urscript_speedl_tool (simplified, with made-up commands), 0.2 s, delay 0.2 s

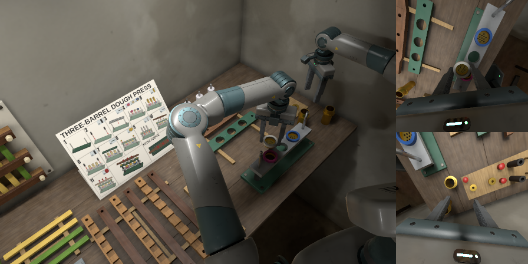R 437 860 963, -1 100 0, -21 0 98, 73. L 218 852 704, -1 100 -1, 95 0 -31, 53. Base. Camera 997, -5 75 66, 100 6 0

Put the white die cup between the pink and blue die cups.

right: speedl(in_tool([0.000, 0.000, 0.000, 0.00, 0.00, 0.00]), a=5)
right: rq_move(110)
left: speedl(in_tool([0.008, 0.019, 0.023, 0.00, 0.00, 0.00]), a=5)
left: rq_move(170)
set_base([0.000, 0.000, 0.00])
